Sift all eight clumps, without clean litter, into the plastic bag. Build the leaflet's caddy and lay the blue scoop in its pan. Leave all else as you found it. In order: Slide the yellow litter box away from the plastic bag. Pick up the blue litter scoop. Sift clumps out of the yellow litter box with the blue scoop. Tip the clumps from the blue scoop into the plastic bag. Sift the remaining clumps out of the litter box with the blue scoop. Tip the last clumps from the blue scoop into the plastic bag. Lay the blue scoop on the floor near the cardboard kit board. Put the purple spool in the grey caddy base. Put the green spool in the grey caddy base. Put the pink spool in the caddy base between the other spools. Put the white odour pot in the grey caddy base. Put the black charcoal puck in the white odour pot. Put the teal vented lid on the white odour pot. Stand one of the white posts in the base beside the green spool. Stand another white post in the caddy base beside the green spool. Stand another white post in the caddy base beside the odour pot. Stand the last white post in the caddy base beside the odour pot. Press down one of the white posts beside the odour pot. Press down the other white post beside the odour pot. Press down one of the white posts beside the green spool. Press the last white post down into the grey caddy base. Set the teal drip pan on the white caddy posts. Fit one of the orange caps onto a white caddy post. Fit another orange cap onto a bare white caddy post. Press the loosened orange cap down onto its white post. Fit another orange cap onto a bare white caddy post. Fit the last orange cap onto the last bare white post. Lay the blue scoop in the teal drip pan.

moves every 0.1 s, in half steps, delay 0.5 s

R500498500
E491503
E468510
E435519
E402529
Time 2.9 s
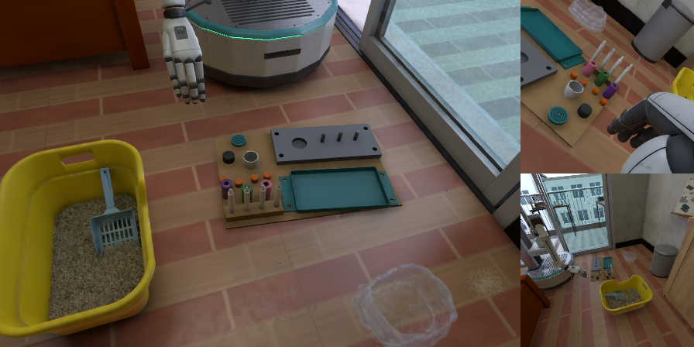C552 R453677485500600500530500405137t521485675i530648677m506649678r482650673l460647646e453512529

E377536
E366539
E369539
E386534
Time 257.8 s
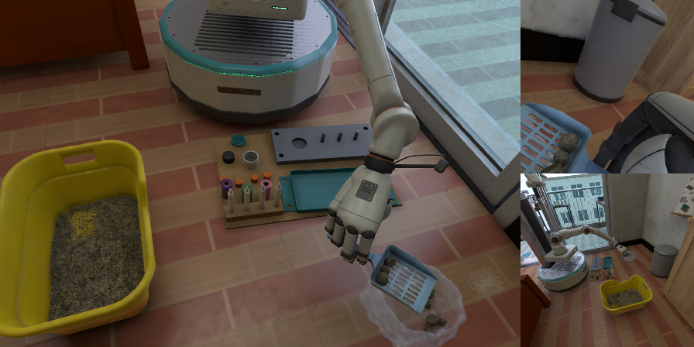C552 R566679336509597479443487419016t520546677i531583680m506583680r485559657l468563643e537564457

R497482469492478518500
R500484470492478518500
R500484472492476518500
R500482472490476519500
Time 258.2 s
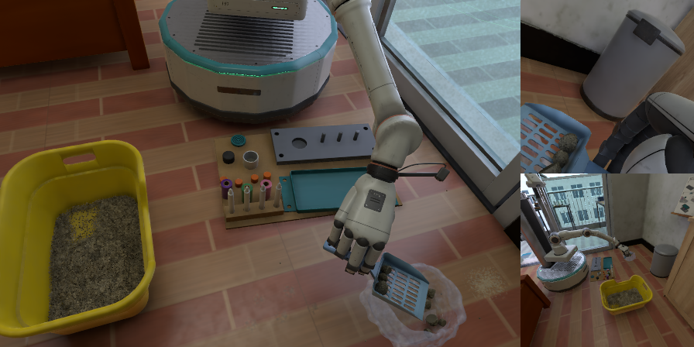C552 R564678330495598478460478411016t520546677i531583680m506583680r485559657l468563643e536572457

R504482475490478519500
R506486476489476517500
R506484476489476517500
R507484478491478516500
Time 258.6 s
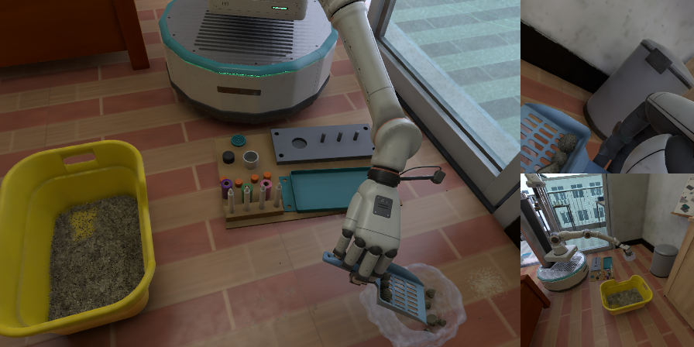C552 R562675323483594472482469407016t520546677i531583680m506583680r485559657l468563643e535577456

R509482479490476514500
R509484479489476515500
R510484481491476516500
R514488486492476518500
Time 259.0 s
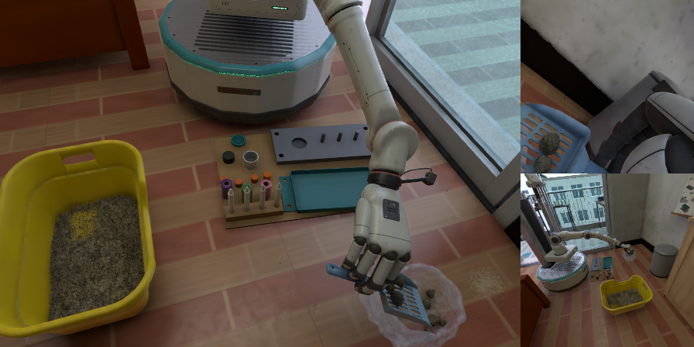C552 R563672317476589462504461408016t520546677i531583680m506583680r485559657l468563643e534579456

R515486488492476518500
R518490491494476517500
R518490491493476515500
R519490495494476517500
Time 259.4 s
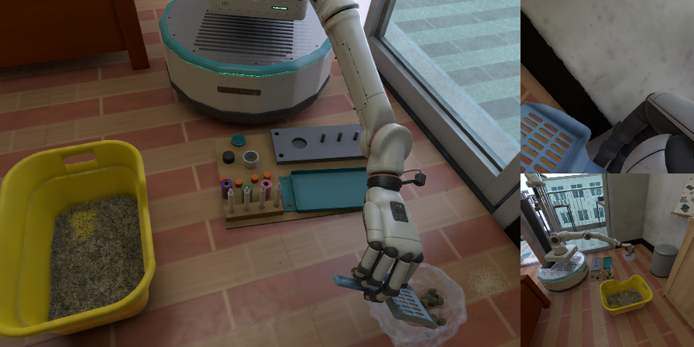C552 R565668312472583452525458413016t520546677i531583680m506583680r485559657l468563643e533580456

R520490497494476517500
R523490498494476517500
R523492498494476517500
R525492499493476515500
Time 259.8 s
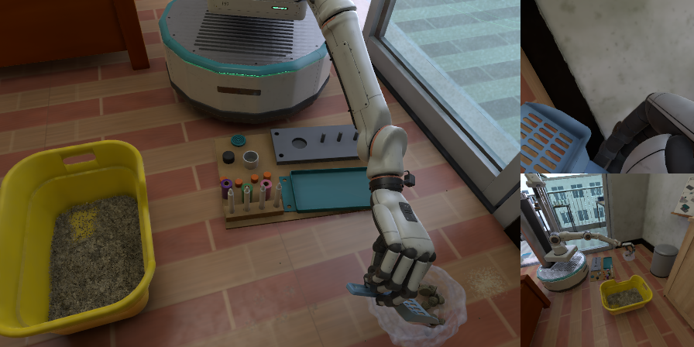C552 R568666309470576442546459421016t520546677i531583680m506583680r485559657l468563643e532580456

R525492499493474515500
R528492500494474517500
R529494502494476517500
R530494506493476515500
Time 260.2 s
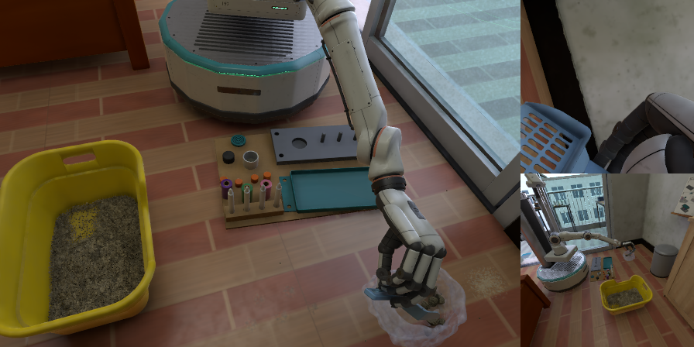C552 R573664308470569434565464433016t520546677i531583680m506583680r485559657l468563643e532580455

R530494506493476515500
R531492508493478515500
R529494510493480515500
R523496511494482513500
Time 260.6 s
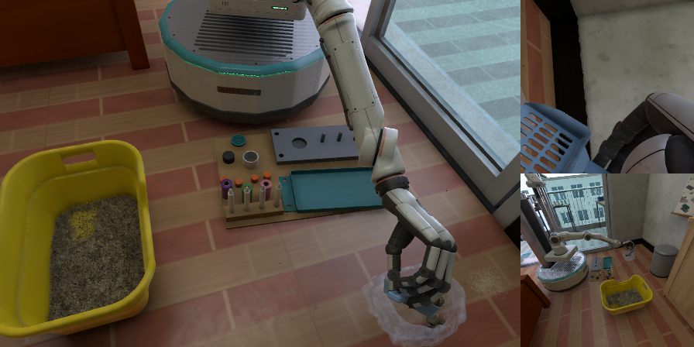C552 R579663308474561425580471448016t520546677i531583680m506583680r485559657l468563643e531581455

R516498509496486508500
R508496504
R503496501500498500500
hold
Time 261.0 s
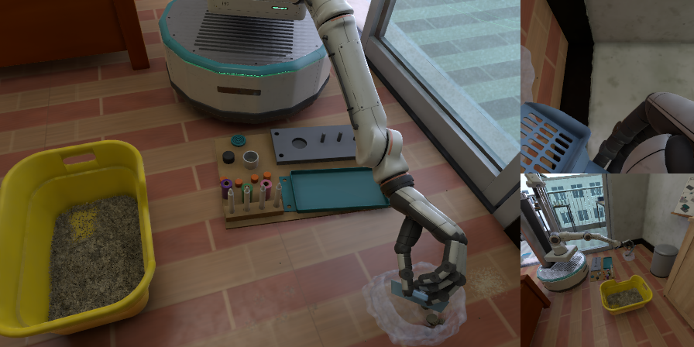C552 R586662309479554418591480463016t520546677i531583680m506583680r485559657l468563643e532581455

hold
R499474503
R500448500
R500416500
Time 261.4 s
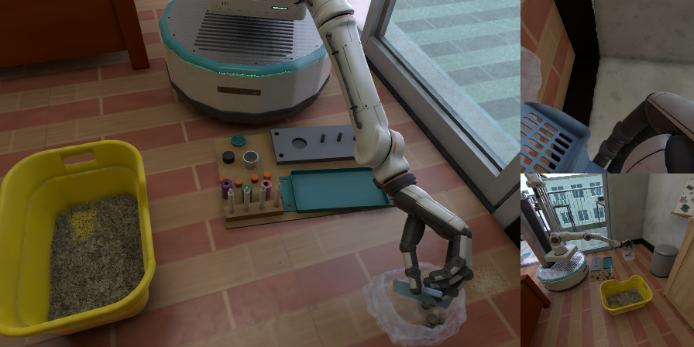C552 R588662310482551416594483469016t520546677i531583680m506583680r485559657l468563643e532581455

R497406503
R483396513501502497500
R464410524507506495500
R439438542509510490500
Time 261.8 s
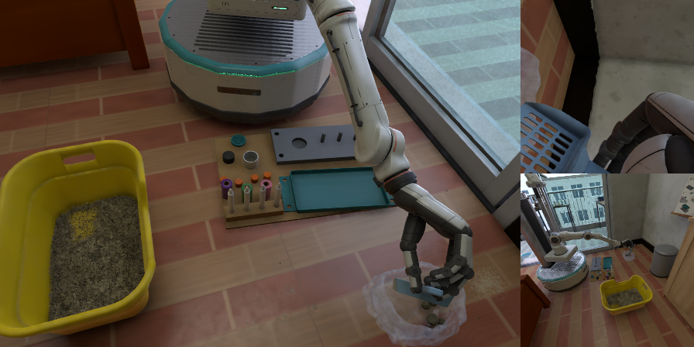C552 R588659310482551416594483470016t520546677i531583680m506583680r485559657l468563643e532579455

R420474555510512488500
R410502562512514487500
R408506562512516487500
R406506563512516487500
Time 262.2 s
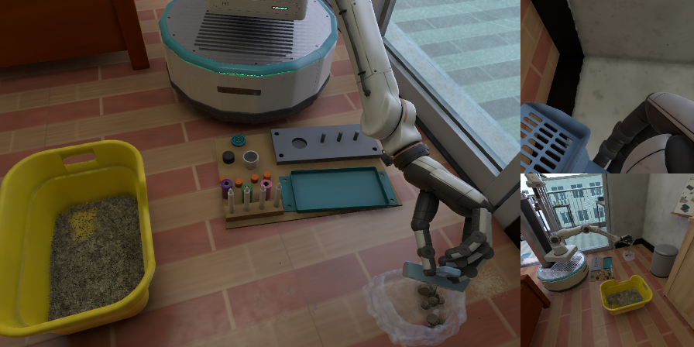C552 R585638313482553417593482468016t520546677i531583680m506583680r485559657l468563643e530551456

R406508563513516489500
R406510563513516489500
R406510563512514487500
R408508562512514487500
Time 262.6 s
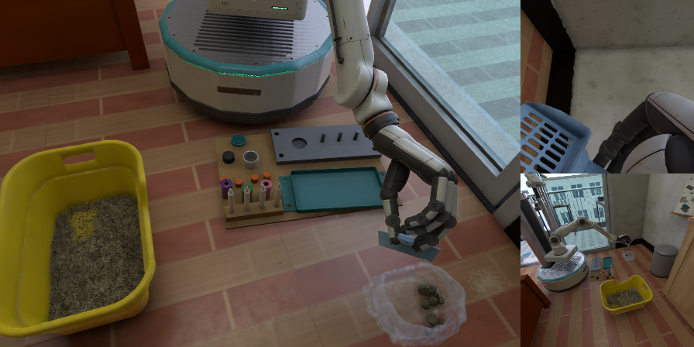C552 R567636326481560423587475458016t520546677i531583680m506583680r485559657l468563643e523532460

R406508563512516487500
R408510562513516489500
R406510563513516489500
R408508562512514487500
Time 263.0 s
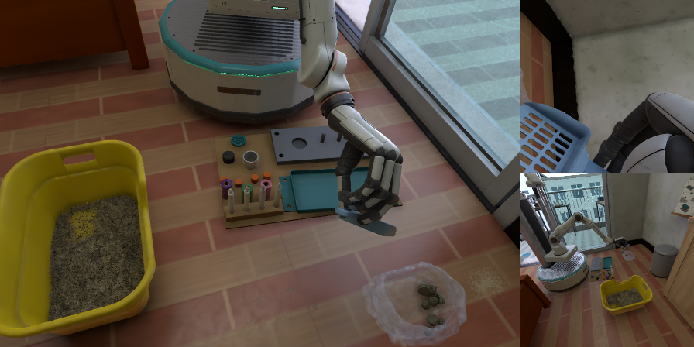C552 R547638340480568430580470448016t520546677i531583680m506583680r485559657l468563643e515521464

R407510565512514487500
R407510565514514486500
R408510562512514487500
R408510562512516487500
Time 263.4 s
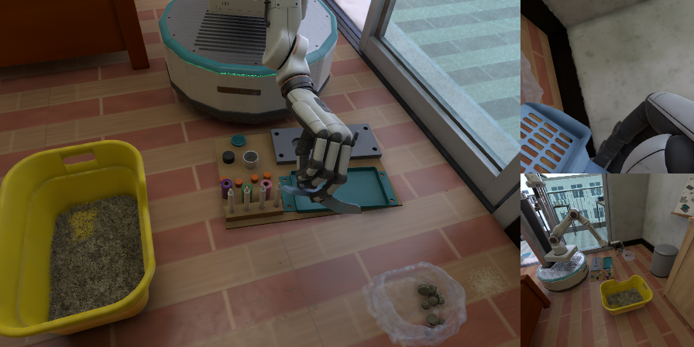C552 R530640353480575437572468439016t520546677i531583680m506583680r485559657l468563643e508514467

R406512563512516487500
R404510564512514487500
R406510563512514487500
R406508563512514487500
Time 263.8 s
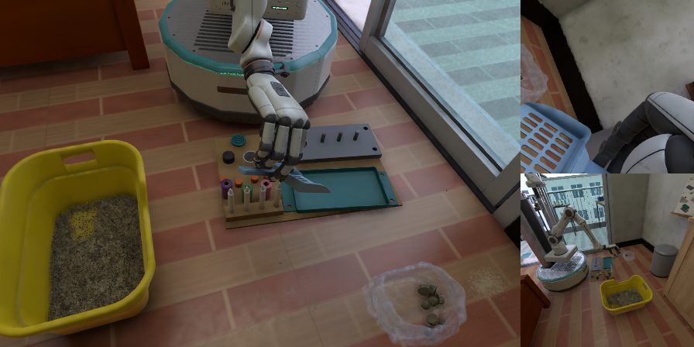C552 R508643369483583446561466429016t520546677i531583680m506583680r485559657l468563643e496507472

R406510563514514486500
R406512563514514486500
R406510563512514487500
R404510564512516487500
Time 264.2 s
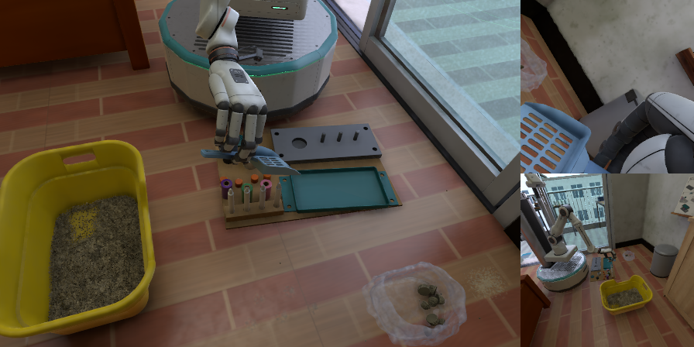C552 R491646381487588454551466421016t520546677i531583680m506583680r485559657l468563643e487505475

R406510563512516487500
R406510563513514489500
R408510562513514489500
R404510564512514487500
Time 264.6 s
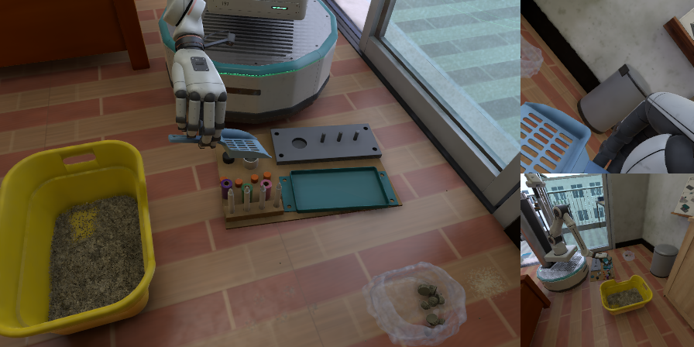C552 R469648397493593463538469413016t520546677i531583680m506583680r485559657l468563643e472502482

R406512563512514487500
R406512563512514487500
R405510561512514487500
R408512562512514487500
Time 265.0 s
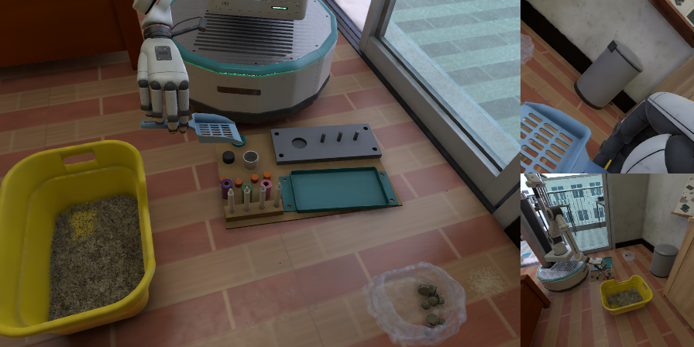C552 R450651411499596471526473407016t520546677i531583680m506583680r485559657l468563643e460502490

R406512563515514488500
R404512564515514488500
R404510564513514489500
R410510562511512489500
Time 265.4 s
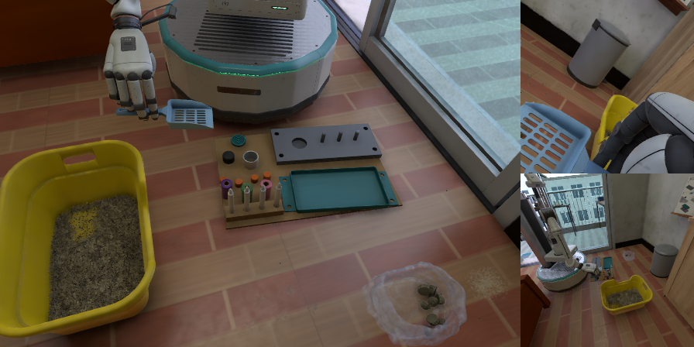C552 R432653424506597478515477404016t520546677i531583680m506583680r485559657l468563643e451504495

R416510555511512489500
R431508545509510490500
R452504531507506495500
R476502515504504499500
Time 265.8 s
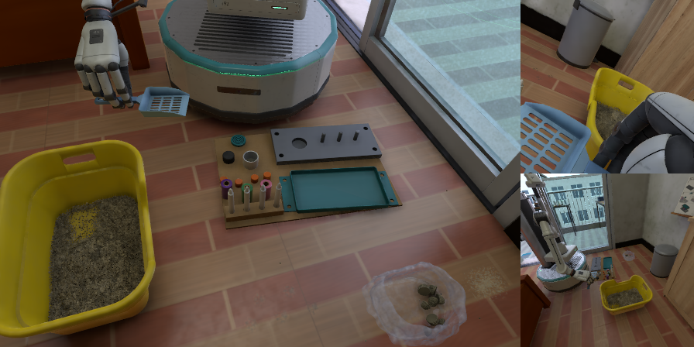C552 R413656438514598485503485401016t520546677i531583680m506583680r485559657l468563643e441508503

R493500505503502501500
hold
hold
B499500501
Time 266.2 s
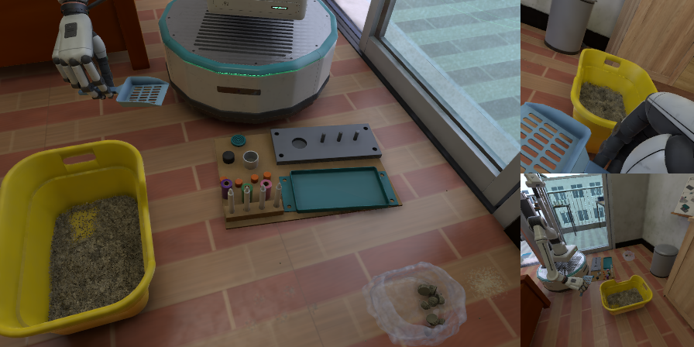C552 R397658450522597490495491401016t520546677i531583680m506583680r485559657l468563643e433513510

R500498500 B494498509
B485495526
B475491543
B468489553
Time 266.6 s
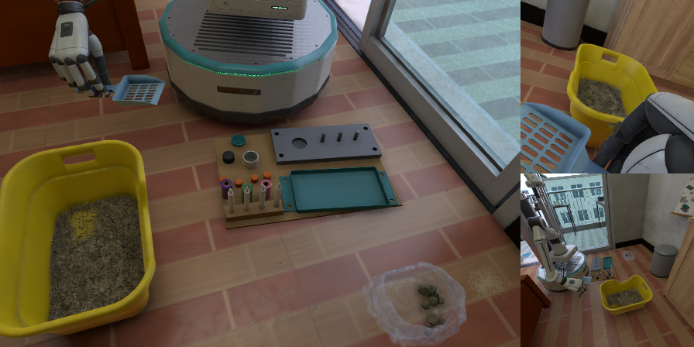C552 R395659451522597491493493400016t520546677i531583680m506583680r485559657l468563643e431514511

B466489555
B471490549
B480493536
B491497517
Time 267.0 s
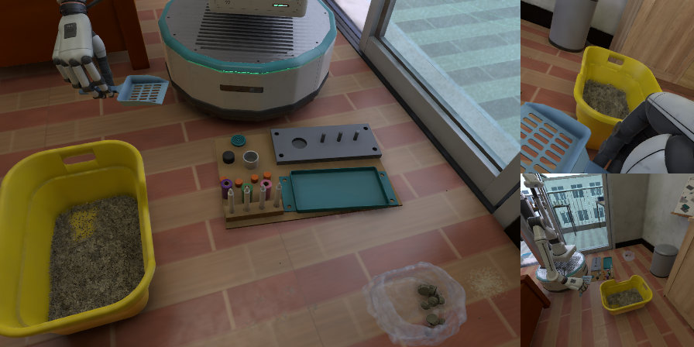C552 R401659450522597493501493400016t520546677i531583680m506583680r485559657l468563643e433514512

hold
hold
B499500500 E506502
E522509
